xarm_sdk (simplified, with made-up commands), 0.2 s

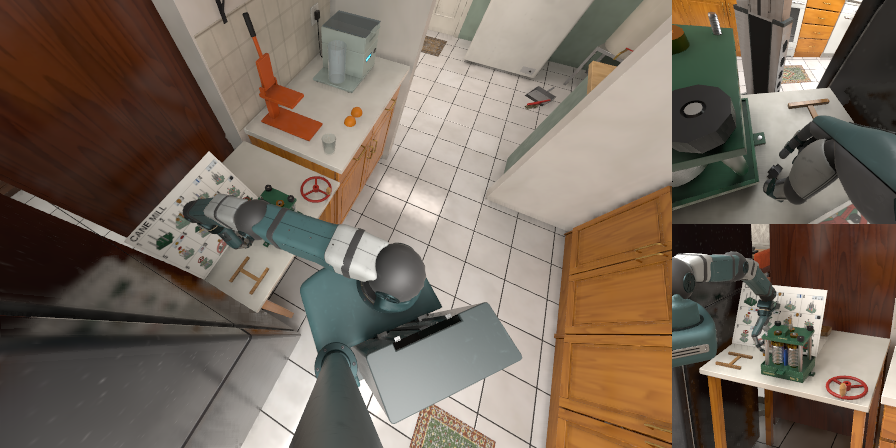R 472 372 52, 33 -37 -87, -93 -1 -35, 22, tips 15 21 124, 16 73 125, 6 43 74. Base. Camera -2 152 929, 41 -15 -90, -35 -94 0
arm.set_servo_cartesian([472.1, 372.4, 51.8, -157.7, -20.6, -97.4])
arm.set_gripper_position(192)
arm.move_thumb(15.4, 21.3, 124.5)
arm.move_index(15.8, 72.6, 125.2)
arm.move_middle(6.0, 43.4, 74.4)
base.move(0.0, 0.0, 0.0)

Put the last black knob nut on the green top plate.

arm.set_servo_cartesian([471.6, 372.7, 40.4, -157.8, -20.9, -97.7])
arm.set_gripper_position(190)
arm.move_index(15.8, 71.6, 125.2)
arm.move_middle(5.7, 43.9, 74.8)
